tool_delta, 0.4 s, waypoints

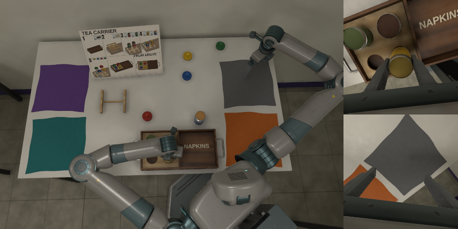R 427 1195 659, 0 100 0, 77 0 64, 128. L -16 1314 221, 0 100 0, 99 0 -14, 55. Base. Camera 1417, 0 95 32, 100 0 0

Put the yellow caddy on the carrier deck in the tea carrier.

R500500500500500500500 L500500520500500500494 B500500500
